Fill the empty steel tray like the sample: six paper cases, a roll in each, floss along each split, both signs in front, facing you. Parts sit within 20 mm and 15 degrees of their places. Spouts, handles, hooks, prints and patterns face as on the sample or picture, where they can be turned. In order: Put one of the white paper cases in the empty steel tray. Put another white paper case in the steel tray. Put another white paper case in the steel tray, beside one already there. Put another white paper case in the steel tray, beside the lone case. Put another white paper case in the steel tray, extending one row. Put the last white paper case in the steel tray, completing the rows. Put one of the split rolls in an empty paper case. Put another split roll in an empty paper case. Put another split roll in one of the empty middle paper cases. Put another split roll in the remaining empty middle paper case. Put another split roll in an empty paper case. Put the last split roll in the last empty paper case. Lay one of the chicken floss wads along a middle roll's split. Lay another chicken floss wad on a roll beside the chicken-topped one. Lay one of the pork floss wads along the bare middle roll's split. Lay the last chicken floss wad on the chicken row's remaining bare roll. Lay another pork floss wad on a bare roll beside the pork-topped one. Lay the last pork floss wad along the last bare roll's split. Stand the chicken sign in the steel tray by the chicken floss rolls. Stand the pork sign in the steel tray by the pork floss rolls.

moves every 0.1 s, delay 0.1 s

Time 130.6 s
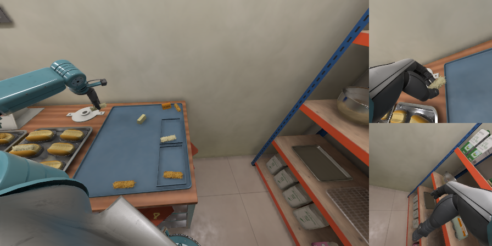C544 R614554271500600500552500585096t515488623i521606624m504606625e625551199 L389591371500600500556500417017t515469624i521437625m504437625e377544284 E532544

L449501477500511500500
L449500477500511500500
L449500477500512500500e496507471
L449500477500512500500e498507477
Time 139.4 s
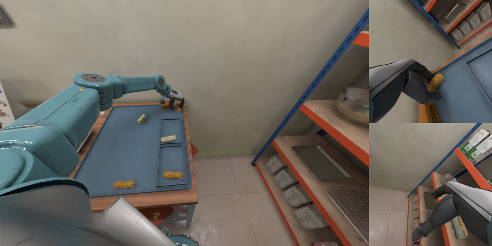C544 R614554271500600500552500585096t515488623i521606624m504606625e625551199 L487616404492598517409500458035t515478625i522428626m504428625e432547330 E532544

Lt501493500i499506500m500505500
hold
Lt500493500i500506500m500505500
Lt500494500i500506500m500505500
Lt500495500i500506500m500505500
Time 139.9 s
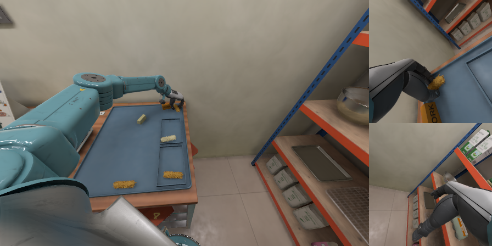C544 R614554271500600500552500585096t515488623i521606624m504606625e625551199 L487616404492598517409500458021t515471625i521435626m504434625e432547330 E532544

Lt500500499i500502500m500505500
Lt500496499i500503499m500500499
Lt500494498i500503498m500500499
Li500503499
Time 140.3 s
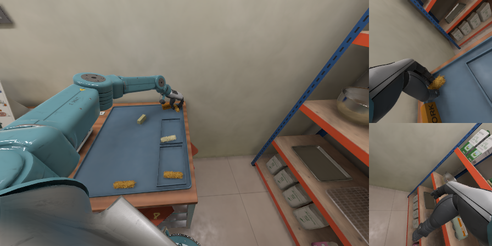C544 R614554271500600500552500585096t515488623i521606624m504606625e625551199 L487616404492598517409500458019t515470625i521437625m504436625e432547330 E532544

hold
hold
hold
L500484500
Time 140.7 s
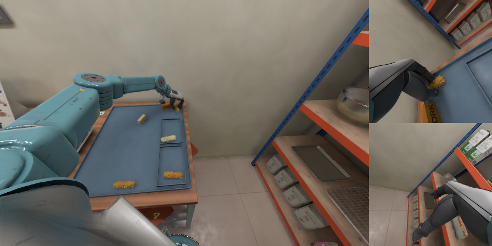C544 R614554271500600500552500585096t515488623i521606624m504606625e625551199 L487616404492598517409500458018t515469624i521437626m504435625e432547330 E532544

L498468499500498500500
L490457496500493500500e480469496
L482457491499487500500
L477463489499483500500
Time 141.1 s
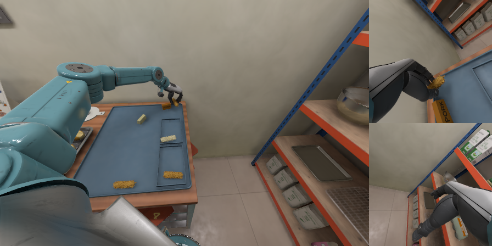C544 R614554271500600500552500585096t515488623i521606624m504606625e625551199 L484603403491598517412500452018t515469624i521437626m504435625e427540329 E532544

L474473488500481500500
L473482488500480500500
L473488487500480500500
L473493487499480500500
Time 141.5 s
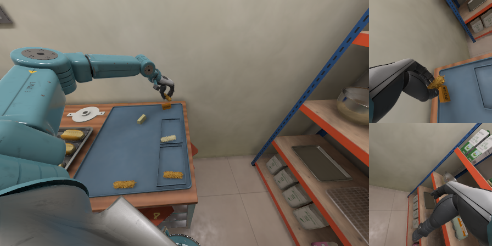C544 R614554271500600500552500585096t515488623i521606624m504606625e625551199 L473592398486598514429500430018t515469624i521437626m504435625e415530324 E532544

L475496488499482499500
L484498493500488500500
hold
hold
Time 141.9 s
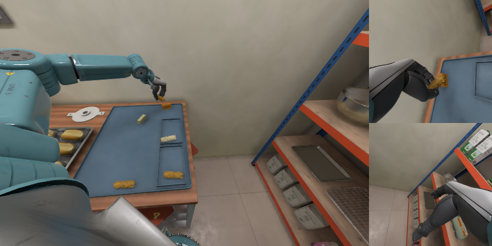C544 R614554271500600500552500585096t515488623i521606624m504606625e625551199 L464591393484598511445500416018t515469624i521437626m504435625e407530319 E532544

hold
hold
B498500505
Lt501497500i500504499m500502500 B493498519
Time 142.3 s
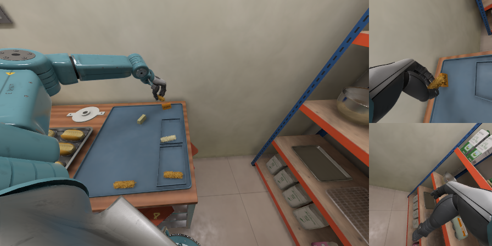C544 R614554271500600500552500585096t515488623i521606624m504606625e625551198 L464591394484598511445500416018t515469624i521437626m504435625e407530319 E532544

B486497537
B482496549
L499499499500500499500 B481495550
B484496542
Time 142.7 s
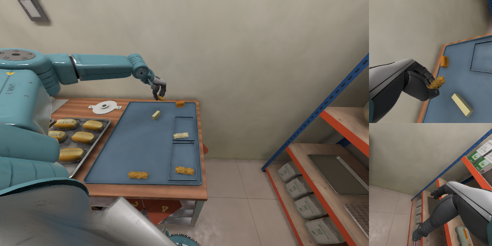C544 R614554272500600500552500585096t515488623i521606624m504606625e625551197 L464591394484598510445500416018t515470625i521438625m504436625e410530322 E532544

B491498525
B496499512
B494499517
B488499534
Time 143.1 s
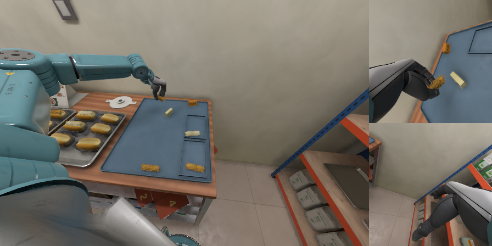C544 R614554271500600500552500585096t515488623i521606624m504606625e624551198 L464591393484598510445500417018t515470625i521438625m504436625e406529319 E532544

B483499548
B481499551
B483499545
L501500500 B489500530
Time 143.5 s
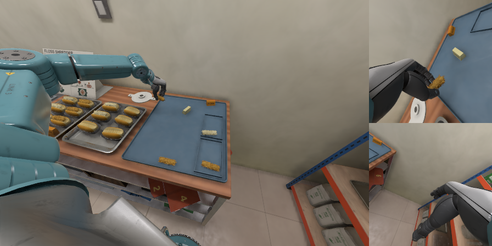C544 R614554271500600500552500585096t515488623i521606624m504606625e625551197 L464591394485598510445500416018t515470625i521438625m504436625e409530321 E532544

B495500514
B495501514
B490501529
B484502545
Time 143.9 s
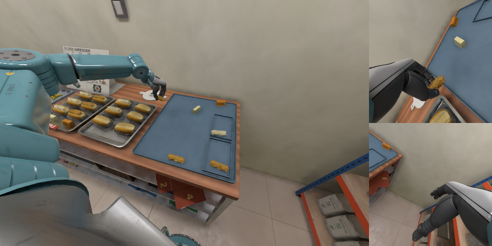C544 R614554271500600500552500585096t515488623i521606624m504606625e624551197 L464591393484598510445500417018t515470625i521438625m504436625e407530320 E532544

B481502552
B483502548
B488502534
Lt501495498 B495501514
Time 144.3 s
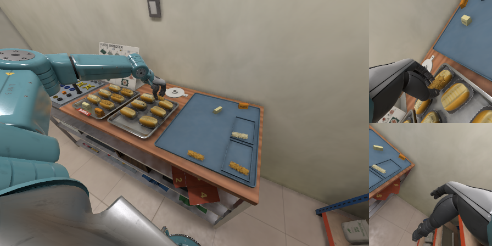C544 R614554272500600500552500585096t515488623i521606624m504606625e625551199 L464591394485598510445500416018t515470625i521438625m504436625e407530319 E532544

hold
hold
hold
hold
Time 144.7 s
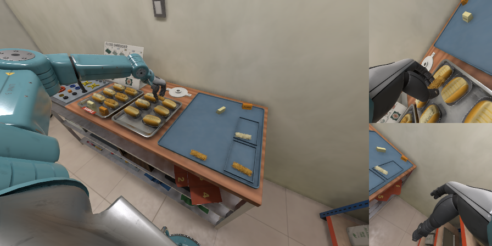C544 R614554271500600500552500585096t515488623i521606624m504606625e625551199 L464591393484598510445500417017t516469624i521438625m504436625e406530319 E532544

hold
hold
L498506500
L495512499
L495516499500499501500e497511499
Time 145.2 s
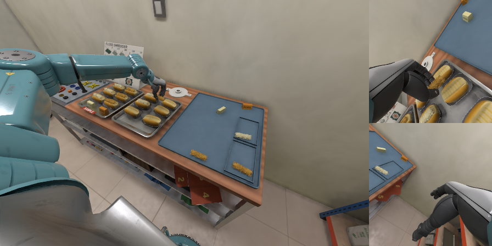C544 R614554271500600500552500585096t515488623i521606624m504606625e625551199 L464591394484598510445500417017t516469624i521438625m504436625e406530319 E532544

L497515499e498511500
L499510500e500504500
hold
hold
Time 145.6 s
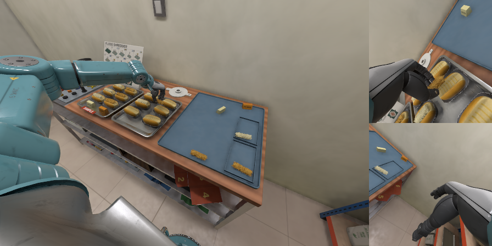C544 R614554271500600500552500585096t515488623i521606624m504606625e625551198 L462597393483598510446499416017t516469624i521438625m504436625e406533319 E532544

hold
Lt500496500
hold
hold
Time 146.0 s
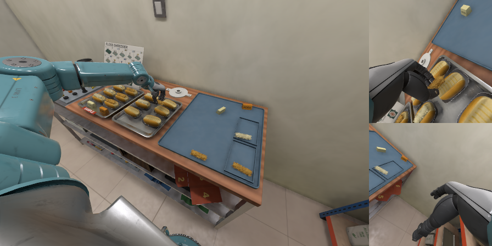C544 R614555272500600500552500585096t515488623i521606624m504606625e625551198 L463598393484598510446500416017t515470624i521438625m504436625e406533319 E532544

hold
hold
L502509501500501500500
L504519501500502500500
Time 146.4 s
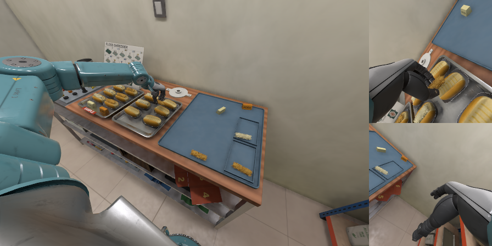C544 R614554272500600500552500585096t515488623i521606624m504606625e625551198 L463598393484598510446500416017t515470625i521438625m504436625e406533319 E532544

L503522501500502500500
L501519501t500497499i500502499
L500511500t500499500i500501500m500501500
Lt500501500i500499500m500499500
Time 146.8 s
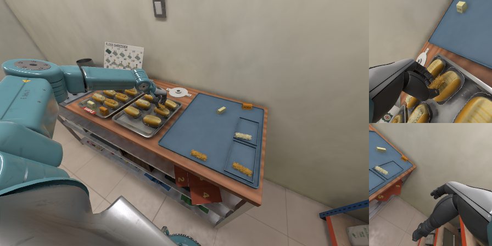C544 R614554272500600500552500585096t515488623i521606624m504606625e625551198 L464606394484598511444500417018t515470625i521438625m504436625e408536321 E532544

Lt500501500i500499500m500498500
Lt500502500i500498500m500497500
Lt500502500i500497500m500497500
Lt500504500i500496500m500497500
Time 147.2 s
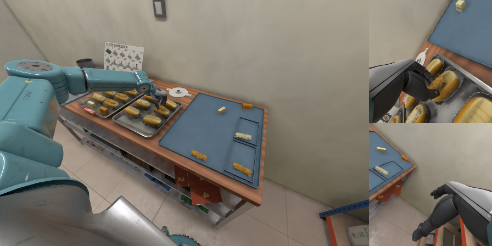C544 R614554272500600500552500585096t515488623i521606624m504606625e625551199 L464607394484598511444500417021t515471625i522436626m504434625e408536321 E532544

Lm500499500
Lt500502500
hold
Lt500499500
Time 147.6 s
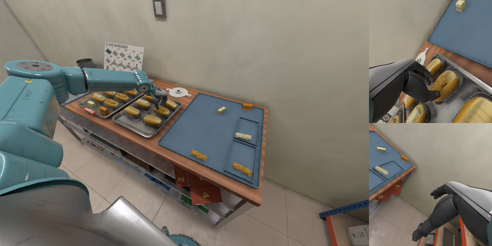C544 R614554272500600500552500585096t515488623i521606624m504606625e625551198 L464606394484598511444500417028t515475625i522432626m504432625e408536321 E532544

hold
hold
L501485500t500502500i500497500m500497500
L505472498t500504500i500496500m500496500
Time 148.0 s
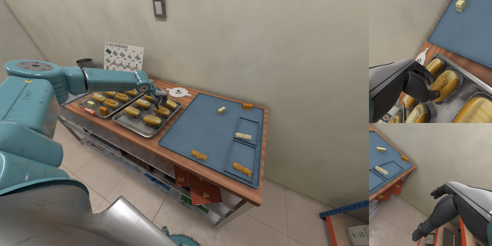C544 R614554272500600500552500585096t515488623i521606624m504606625e625551198 L464606394484598511444500417027t515474625i522432626m504432625e408536321 E532544

L521472491499498499500
L537482483499497498500e513490507
L548491479499496498500e522489511
L550497478498496498500e526492512
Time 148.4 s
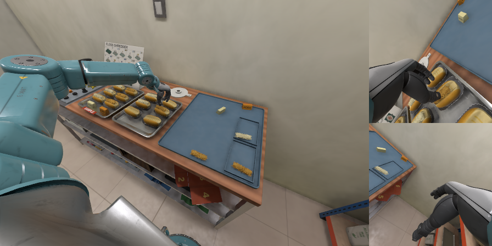C544 R614554271500600500552500585096t515488623i521606624m504606625e625551199 L474596389485598509446500416035t515478625i522428626m504428625e412531323 E532544

L551499478498496497500e531493513
L551500477499495497500
L552501477499495498500
L552500477499496497500
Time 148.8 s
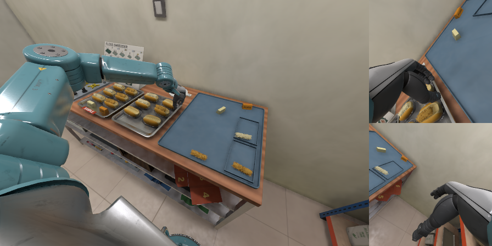C544 R614554271500600500552500585096t515488623i521606624m504606625e625551199 L496595379488599506452500412035t515478625i522428626m504428625e426529328 E532544

L551500477499496497500e540497508
L550500478499496497500e543496506
L551500478499495497500e546498504
L551500477498495497500e546499501
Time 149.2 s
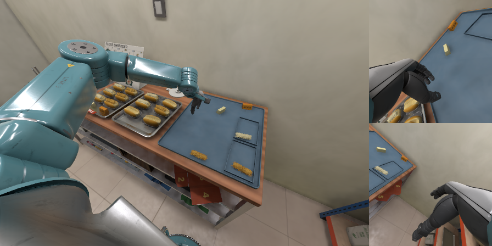C544 R614554272500600500552500585096t515488623i521606624m504606625e625551199 L515595371491600505457500410035t515478625i522428626m504428625e439528331 E532544

L551500477499496497500
L551499477499496497500
L551500477499496497500
L551501478499496497500e548505489
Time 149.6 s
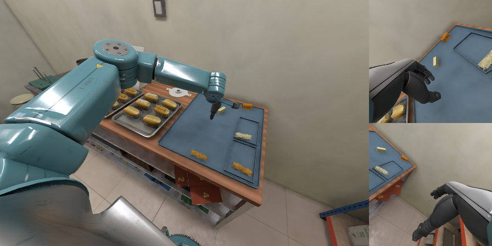C544 R614554272500600500552500585096t515488623i521606624m504606625e625551199 L537595361495600502463500407035t515478625i522428626m504428625e459529330 E532544

L549503478499496497500e548506486
L547506479500496498500e546508482
L541510482500496498500e540512482
L532513486500497498500e531513484
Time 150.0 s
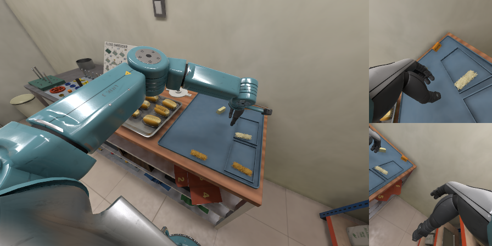C544 R614554271500600500552500585096t515488623i521606624m504606625e625551199 L558597352498600500469500405035t515478625i522428626m504428625e479531324 E532544

L517510492
hold
L500500500
hold
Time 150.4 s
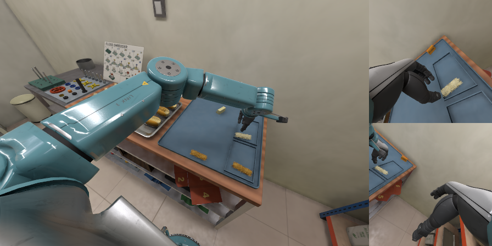C544 R614554272500600500552500585096t515488623i521606624m504606625e625551199 L567600348500600500472500404035t515478625i522428626m504428625e488535320 E532544

hold
hold
L509507498
L517515495
L516525494
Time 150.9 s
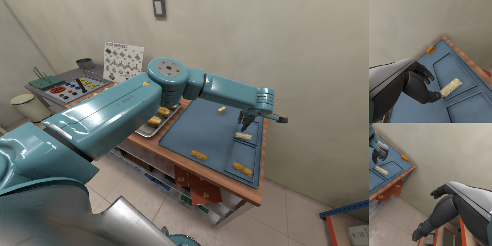C544 R614554272500600500552500585096t515488623i521606624m504606625e625551199 L568601348500600500472500404035t515478625i522428626m504428625e489536319 E532544

L509530497t500494500i500504500m500503500e510527492
L504529500t500492500i500506500m500505500e504529495
L501523500t500492500i500506500m500505500e501523497
L500513500t500493500i500506500m500505500e500512498
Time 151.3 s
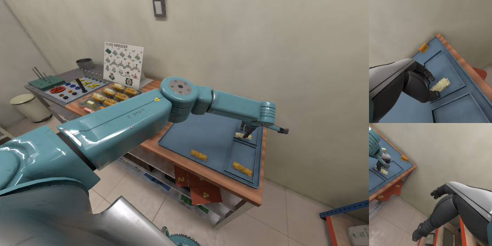C544 R614554271500600500552500585096t515488623i521606624m504606625e625551199 L573614346500600500472500404025t515472625i522433626m504432625e494548315 E532544

Lt500494500i500506500m500505500e499505499
Lt500499500i499501500m500506500
Lt500495498i499503499m500501499
Lt501493498i499504499
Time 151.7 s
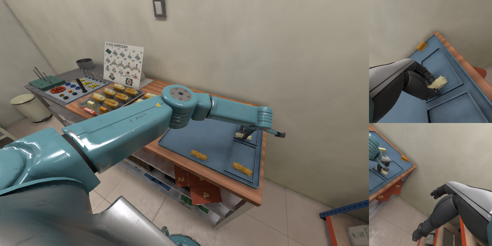C544 R614554272500600500552500585096t515488623i521606624m504606625e625551199 L573616347500600500472500404019t515470626i522436626m504436626e494550315 E532544

hold
hold
Lt500495499m501501500
hold
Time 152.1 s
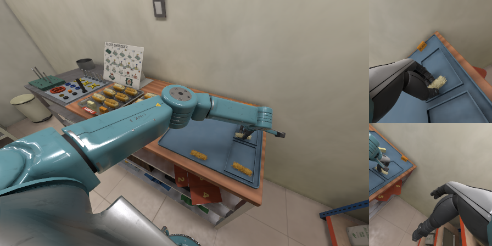C544 R614554272500600500552500585096t515488623i521606624m504606625e625551199 L573616347500600500472500404017t515468625i521436626m504435625e494550315 E532544

L500501501
hold
hold
L499486500
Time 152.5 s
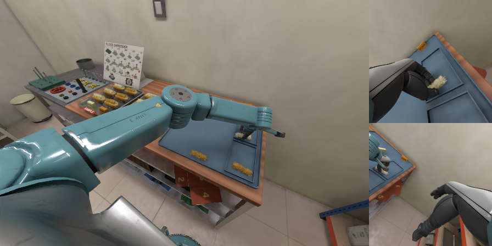C544 R614554272500600500552500585096t515488623i521606624m504606625e625551199 L573616347500600500472500404017t515468625i521437626m505436625e494550315 E532544

L497469501
L489457504
L477455506499501500500e473470520
L465460510499502500500e461471524
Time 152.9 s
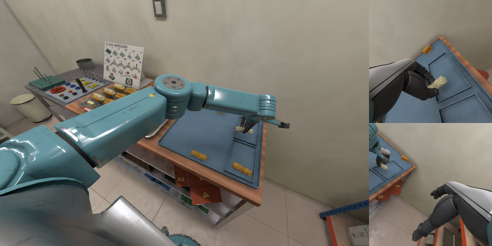C544 R614554272500600500552500585096t515488623i521606624m504606625e625551199 L569603348500600501471501404017t515468625i521437626m505435625e491544318 E532544

L455470513500503500500e452479525
L449482515500503500500e447485522
L446491517499503501500
L445496517499503501500
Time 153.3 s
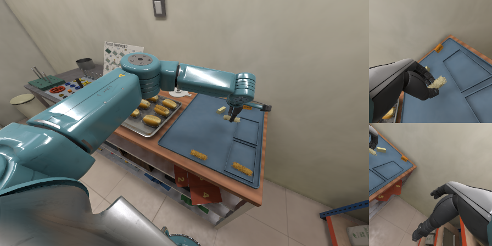C544 R614554271500600500552500585096t515488623i521606624m504606625e625551199 L550591353501600500468501405017t515468625i521437626m505435625e472534328 E532544

L444499516500503500500
L444500516500503500500
L445501516499503501500e444497499
L445501516499503501500
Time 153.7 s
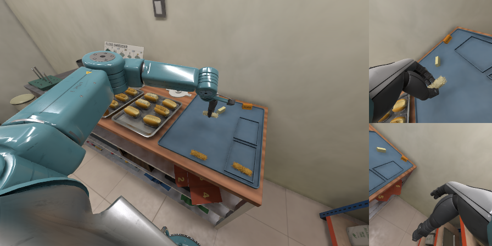C544 R614554271500600500552500585096t515488623i521606624m504606625e625551198 L527591360501600500464501407017t515468625i521437626m505435625e447534332 E532544

L445500516500503500500
L444500517500503500500
L445500517500503501500
L445500516499503501500
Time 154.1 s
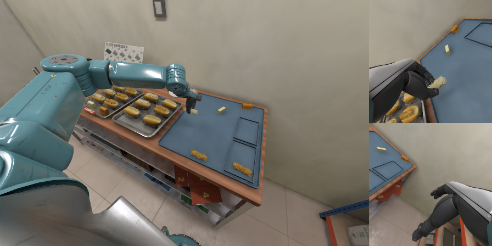C544 R614554272500600500552500585096t515488623i521606624m504606625e625551198 L501591368500600500459500409017t515468625i521437626m505435625e419535326 E532544

L445500516499503500500
L445500517500503500500
L445500517500503500500
L445500516500503500500
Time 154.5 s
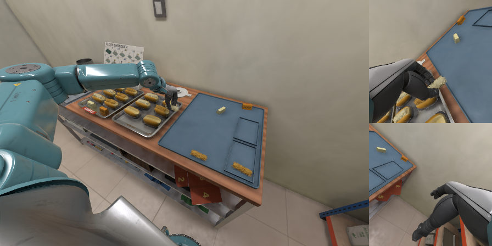C544 R614554272500600500552500585096t515488623i521606624m504606625e625551198 L480591374500600500455500411017t515468625i521437626m505435625e406537320 E532544

L445500516500503501500
L445500516500503501500
L445501516500503500500
L445500517500503500500
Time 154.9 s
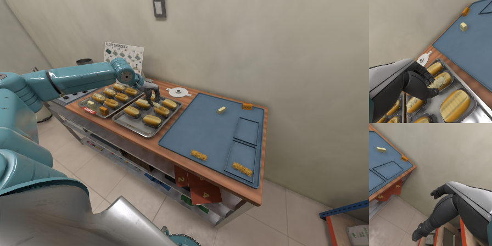C544 R614554272500600500552500585096t515488623i521606624m504606625e625551198 L457591380500600500451500413017t515468625i521437626m505435625e394539310 E532544

L445501517500503501500
L446506516500503501500
L448510515500503500500
L456514513500503500500
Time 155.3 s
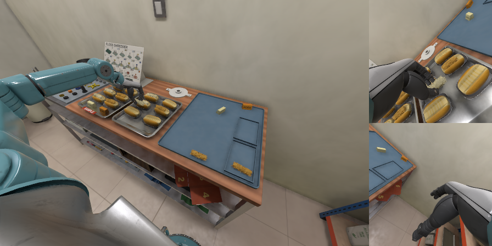C544 R614554272500600500552500585096t515488623i521606624m504606625e625551198 L431594388500600499447500415017t515468625i521437626m505435625e388540303 E532544

L466516510
L481511505501501501500
hold
L500500500
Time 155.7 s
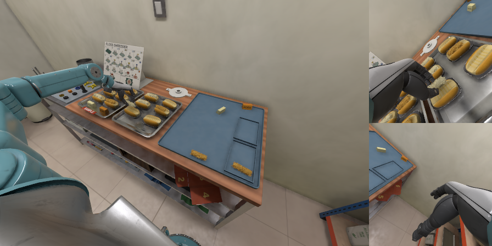C544 R614554272500600500552500585096t515488623i521606624m504606625e625551198 L422598390500600500446500416017t515468625i521437626m505435625e388541303 E532544

hold
hold
hold
L500510499500497500500
L500520499500495500500
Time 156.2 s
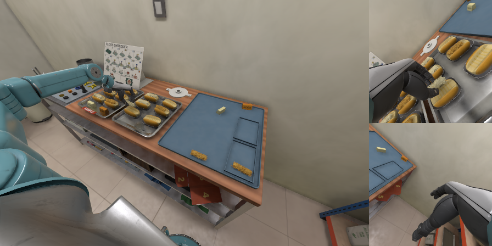C544 R614554272500600500552500585096t515488623i521606624m504606625e625551199 L422598390500600500446500416017t515468625i521437626m505435625e388541303 E532544

L500523499500496500500
L501519499500498500500t501497499i500503499
L500511500t500499500i500501500
Lt500501500i500499500m500499500
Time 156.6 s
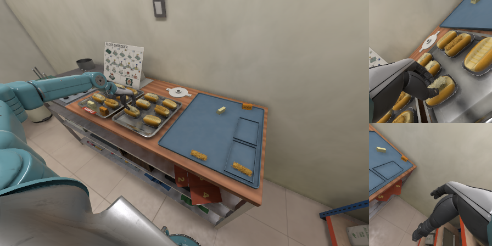C544 R614554272500600500552500585096t515488623i521606624m504606625e625551199 L422607390500600500450500413017t515468625i521437626m505435625e388542304 E532544

Lt500501500i500498500m500498500
Lt500502500i500498500m500497500
Lt500502500i500497500m500497500
Lt500506500i500496500m500494500
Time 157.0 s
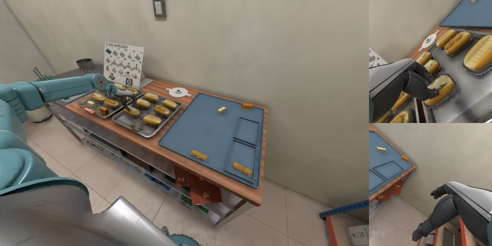C544 R614554272500600500552500585096t515488623i521606624m504606625e625551199 L422607390500600500450500413021t514470625i521434626m505434625e388542304 E532544

Lt500504499m500496500
Li500499499m499500500
Lm500503500
Lt501500500i500501500
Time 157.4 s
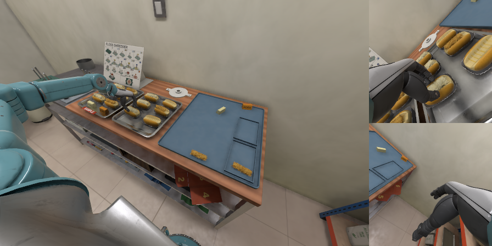C544 R614554272500600500552500585096t515488623i521606624m504606625e625551199 L422607390500600500450500413029t514474624i521431625m504430625e388542304 E532544

Lm500501500
hold
hold
L501486500t500503500i500497500m500497500
